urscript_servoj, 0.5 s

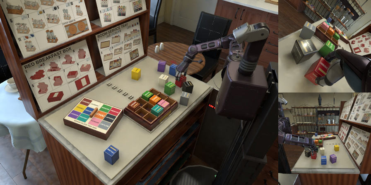R joints 91 100 -115 103 122 -49 -72, 327 -395 72, 0 0 -100, 56 83 0, 47, tips 13 9 105, 20 69 105, 5 68 105, -8 34 52, -17 33 47. Torso joints 738. Base. Camera 277 918 994, 19 -74 -64, -96 -28 3
servoj([1.5859, 1.7406, -2.0030, 1.8004, 2.1371, -0.8519, -1.2648])
rq_move(107)
set_thumb([0.013, 0.009, 0.105])
set_index([0.020, 0.069, 0.105])
set_middle([0.005, 0.068, 0.105])
set_ring([-0.008, 0.034, 0.052])
set_little([-0.017, 0.033, 0.047])
set_torso([0.738])
set_base([0.000, 0.000, 0.0000])

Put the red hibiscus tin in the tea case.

servoj([1.6098, 1.7909, -1.8568, 1.8617, 2.0806, -0.9844, -1.1302])
rq_move(153)
set_thumb([0.014, 0.031, 0.101])
set_index([0.019, 0.057, 0.104])
set_middle([0.005, 0.056, 0.103])
set_ring([-0.008, 0.034, 0.050])
set_little([-0.017, 0.033, 0.045])
set_base([0.000, 0.000, -0.0002])
